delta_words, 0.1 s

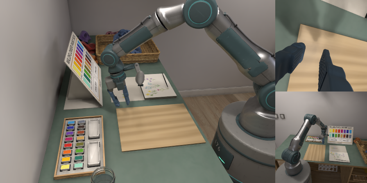R -33 596 814, 25 97 3, 96 -25 16, 31. Base. Camera 671, 2 55 84, 100 -4 0

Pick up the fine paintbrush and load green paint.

R right 30 down 1 away 58 tipaway 0 B500500500
